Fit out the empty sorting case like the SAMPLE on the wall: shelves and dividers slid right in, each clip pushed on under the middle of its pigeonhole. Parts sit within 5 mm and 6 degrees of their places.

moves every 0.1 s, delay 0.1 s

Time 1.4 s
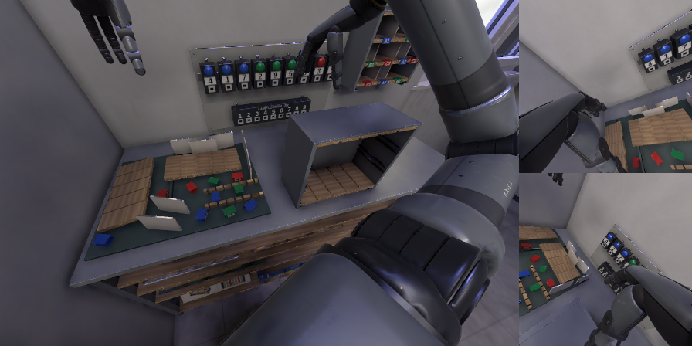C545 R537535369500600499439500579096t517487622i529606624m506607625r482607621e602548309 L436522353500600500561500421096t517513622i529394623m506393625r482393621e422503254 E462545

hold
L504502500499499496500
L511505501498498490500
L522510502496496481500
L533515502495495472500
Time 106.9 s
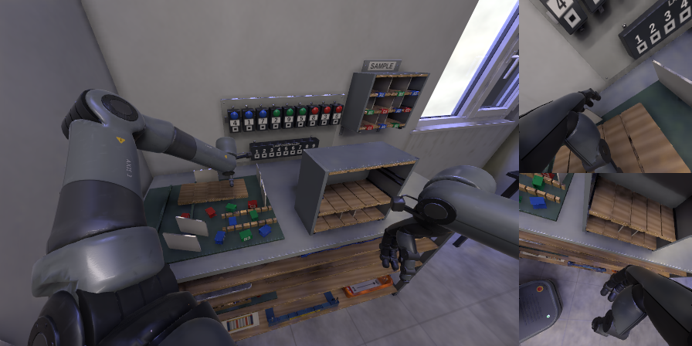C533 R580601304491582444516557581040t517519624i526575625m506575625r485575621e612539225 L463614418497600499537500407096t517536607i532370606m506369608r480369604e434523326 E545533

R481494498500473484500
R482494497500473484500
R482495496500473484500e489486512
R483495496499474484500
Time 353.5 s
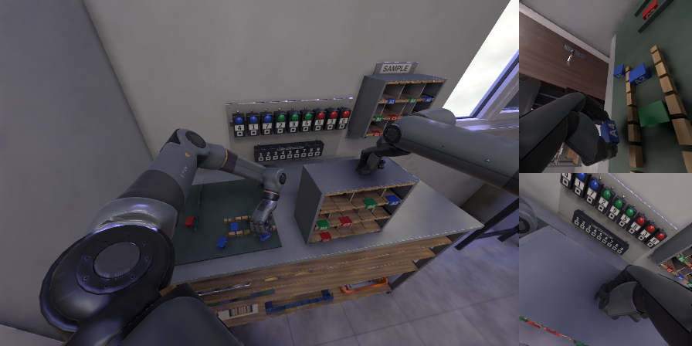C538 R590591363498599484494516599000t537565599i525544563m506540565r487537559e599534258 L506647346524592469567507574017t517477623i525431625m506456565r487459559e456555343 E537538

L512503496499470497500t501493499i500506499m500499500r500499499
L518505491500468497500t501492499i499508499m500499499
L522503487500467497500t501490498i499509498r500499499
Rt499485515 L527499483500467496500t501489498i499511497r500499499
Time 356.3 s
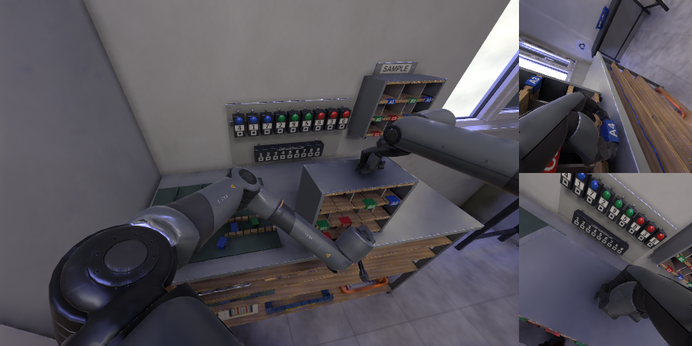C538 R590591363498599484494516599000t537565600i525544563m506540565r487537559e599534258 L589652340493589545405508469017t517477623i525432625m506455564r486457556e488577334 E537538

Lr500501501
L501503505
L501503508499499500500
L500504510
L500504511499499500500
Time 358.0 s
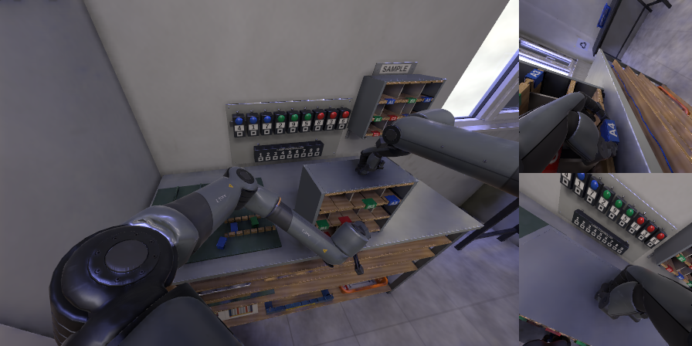C538 R589591363498599484494516599000t537565599i525545563m506540565r487537559e598534259 L588653345493589546406509468016t517476623i525432625m506455564r486457557e486577335 E537538

Lt500502500i500498500
Lt500502500i500498500
Rt500482516 Lt500503500i500497500
Rt500481516 Lt500509500i501491500m500501504r500502503
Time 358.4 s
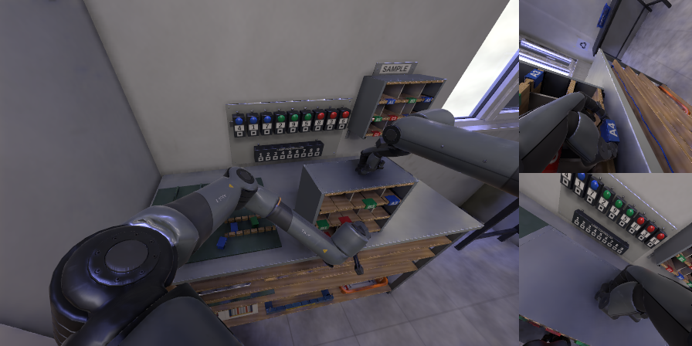C538 R589591363498599484494516599000t537565599i525545563m506540565r487537559e598534259 L588653345493588546406509468019t517478623i526430625m506455564r486457557e486577335 E537538

Lt500508500i501491500m500500506r500503505
Lm500500506r500502509
Li500498500m500500506r500501509
Lm500500505r500500507
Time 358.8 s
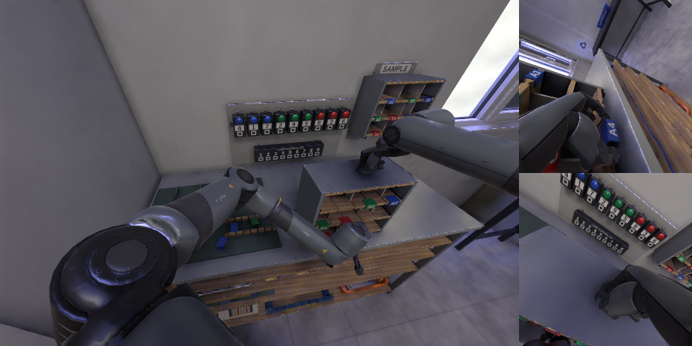C538 R590591363498599484494516599000t537565599i525545563m506540565r487537559e598534259 L588653345493588546406509469032t517487623i527421625m506456570r487461563e486577335 E537538

Lm500501504r500499506
L501502509r500498505
L502502506m500500501r500498504
Rt500481517 L503502500r500499503
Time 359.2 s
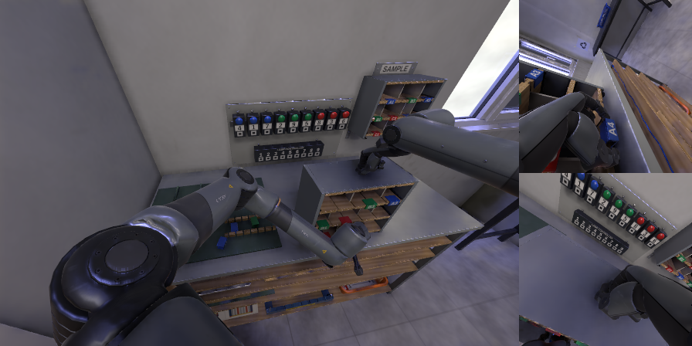C538 R590591363498599484494516599000t537565599i525545563m506540565r487537559e598534259 L587653345493588547406510468032t517487623i526421625m506457574r487460570e486578335 E537538

L505502493r500499502
L506502489500499500500
L506503490507497500500r500500496e513503494
L506504494512496501500r500501495
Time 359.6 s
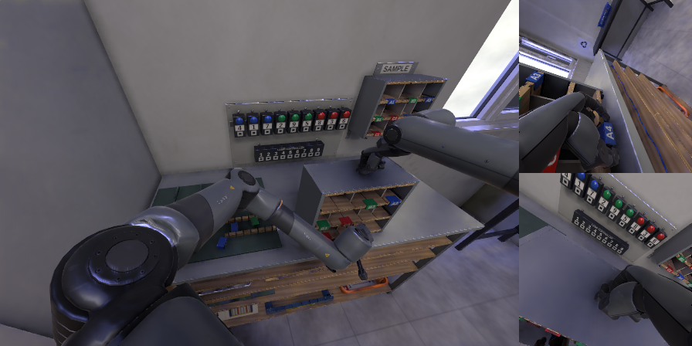C538 R590591363498599484494516599000t537564599i525545563m506540565r487537559e599534258 L588653341493588546406510467032t517487623i526421625m506456574r487459572e488578334 E537538

R503527498t499482516i500499500 L506503497515495501500
R502527498 L505504499516495500500
Rt499483516 L505504499517495500500r500500499
L505504500514495501500
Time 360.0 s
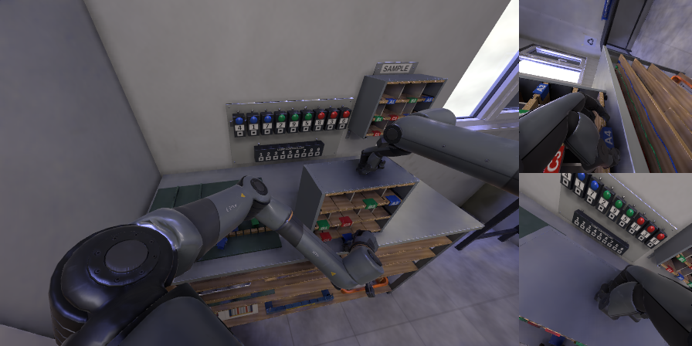C538 R590591363498599484494516599000t536564599i525545563m506540565r487537559e599534258 L590652339489576564409518464032t517487623i526421625m506456574r487460567e496581329 E537538

Rt500483516 L505504501510497501500
L504503502506498500500
L502503503
hold
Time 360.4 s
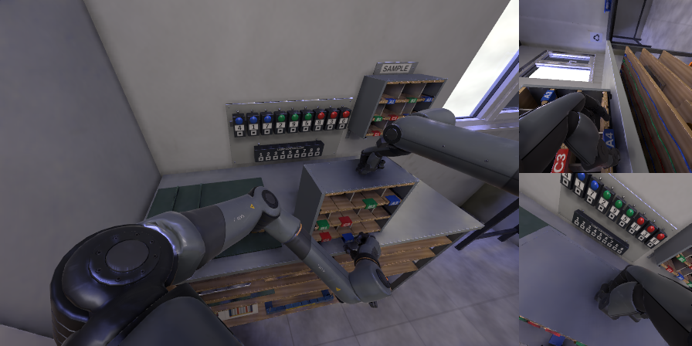C538 R590591363498599484494516599000t537565599i525545563m506540565r487537559e599534258 L591652338485564575411524462032t517487623i526421625m506456574r487460567e501585324 E537538

hold
Lt500495500i500505500
hold
Lt500495500
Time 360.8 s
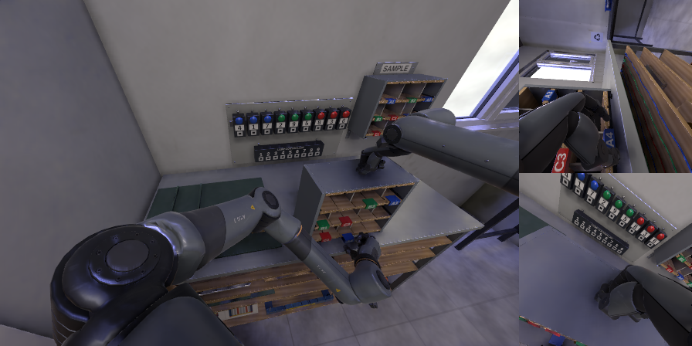C538 R590591363498599484494516599000t537565599i525545563m506540565r487537559e599534258 L591652338485564575411524462029t517485623i526423625m506456574r487460567e501585324 E537538

Rt500483516 Lt500496500i500504500
Lt500497500i500504500
Lt500497500i500504500
Lt500497500i500504500
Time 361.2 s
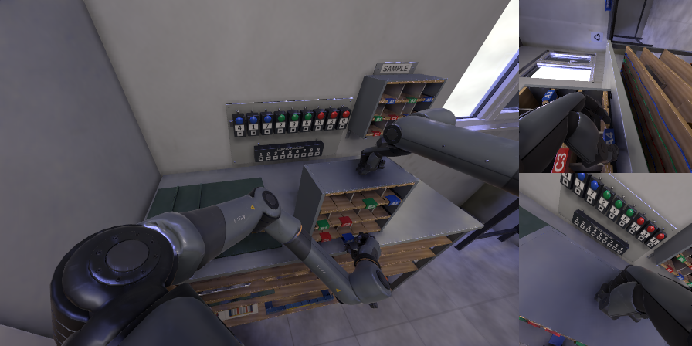C538 R590591363498599484494516599000t537565599i525545563m506540565r487537559e599534258 L591652338485564575411524462022t517481623i526428625m506456575r487460567e501585324 E537538

Lt500496500i500504500
Li500504500
Lt500496500i500504500
Rt500484516 Lt500496500i500504500
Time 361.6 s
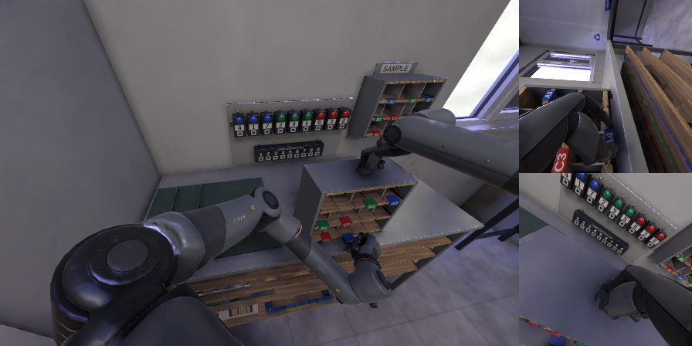C538 R590591363498599484494516599000t537565599i525545563m506540565r487537559e599534258 L591652338485564575411524462016t517477623i525433625m506456574r487460567e501585324 E537538

Lt500496500i500504500
Lt500496500i500504500
Lt500496500i500504500
Lt500496500i500504500
